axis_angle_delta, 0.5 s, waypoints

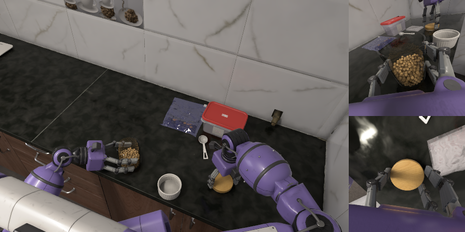R 324 -551 30, 0 0 -100, 8 -100 0, 85. L 537 -243 57, -8 -95 -29, -100 9 0, 88. Camera -83 -146 942, 63 -28 -73, -36 -93 5

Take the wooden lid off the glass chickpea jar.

right position: 0.0 0.0 -0.1; rotation: -0.53 -0.34 0.78 0.1; gripper: 10.4
left position: 0.0 -0.1 0.0; rotation: 0.39 0.18 0.90 0.1; gripper: 7.0
